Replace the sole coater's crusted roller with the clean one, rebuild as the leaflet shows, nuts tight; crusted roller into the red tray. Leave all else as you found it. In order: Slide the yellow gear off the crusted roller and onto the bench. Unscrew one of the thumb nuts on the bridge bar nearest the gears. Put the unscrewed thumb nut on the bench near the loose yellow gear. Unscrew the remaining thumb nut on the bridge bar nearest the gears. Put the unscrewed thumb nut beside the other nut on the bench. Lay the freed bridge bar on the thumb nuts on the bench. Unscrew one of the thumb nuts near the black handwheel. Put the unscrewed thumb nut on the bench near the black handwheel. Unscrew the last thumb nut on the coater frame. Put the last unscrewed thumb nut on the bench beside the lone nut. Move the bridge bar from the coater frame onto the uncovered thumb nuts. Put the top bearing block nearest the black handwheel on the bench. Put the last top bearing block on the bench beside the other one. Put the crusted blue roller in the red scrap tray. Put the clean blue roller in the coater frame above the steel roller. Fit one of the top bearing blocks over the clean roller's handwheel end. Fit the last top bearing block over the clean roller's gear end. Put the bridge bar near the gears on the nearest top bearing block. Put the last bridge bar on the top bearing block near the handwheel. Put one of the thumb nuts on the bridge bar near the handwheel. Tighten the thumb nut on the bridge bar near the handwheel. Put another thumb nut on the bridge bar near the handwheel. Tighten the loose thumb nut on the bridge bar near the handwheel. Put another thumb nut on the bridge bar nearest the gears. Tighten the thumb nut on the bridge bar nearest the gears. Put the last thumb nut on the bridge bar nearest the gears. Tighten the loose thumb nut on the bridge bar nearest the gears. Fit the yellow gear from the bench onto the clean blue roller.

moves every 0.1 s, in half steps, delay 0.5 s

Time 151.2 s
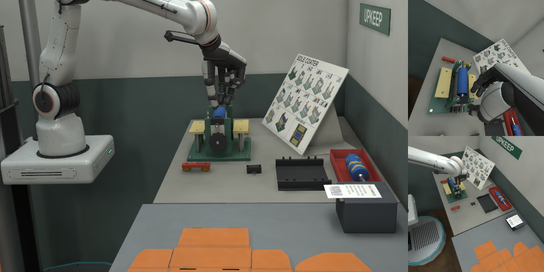C517 R506586630499600499560501580032t521540677i533594678m509593678r486558588l469556579e399498642

R515518477495550497500
R515518477497548497500
R514518482497544497500
R512518484498542499500
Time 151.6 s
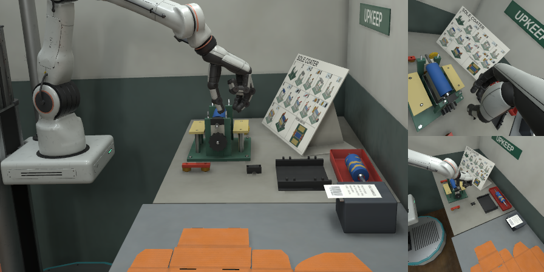C517 R513589621499600501595501532032t521540677i533593678m509593678r486557591l470555584e393496645

R512518484496540499500
R512518482496540499500
R512520484498540499500
R512520484498540499500
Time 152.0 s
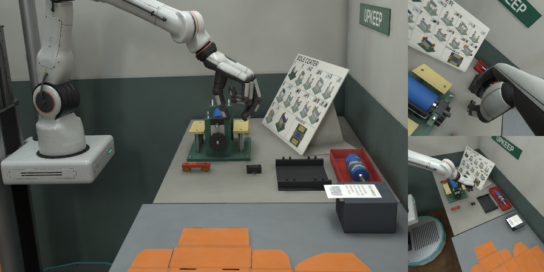C517 R517594616500600501600501493032t521540677i533593678m509593678r486557593l470555584e392496646

R512520484498542501500
R512520482498542501500
R513528480496552501500
R515534479496562501500
